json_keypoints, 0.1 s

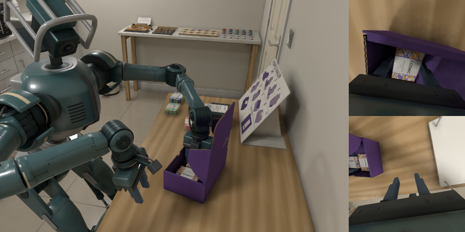R 434 -223 147, 17 19 -97, 5 -98 -18, 40. L 516 100 23, 0 -1 -100, 99 -15 1, 71. Base. Camera 688 -717 706, -27 82 -50, 95 32 1
{"right": {"points": [413.8, -245.5, 263.5, 432.1, -193.0, 152.9, 435.3, -252.2, 141.8]}, "left": {"points": [515.1, 100.8, 142.7, 560.8, 92.8, 22.9, 470.7, 106.5, 22.4]}, "base": [0.0, 0.0, 0.000]}

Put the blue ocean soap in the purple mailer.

{"right": {"points": [413.7, -245.2, 263.5, 431.9, -192.9, 152.9, 435.2, -252.0, 141.8]}, "left": {"points": [514.5, 101.6, 171.7, 560.4, 93.7, 52.1, 470.3, 107.3, 51.3]}}
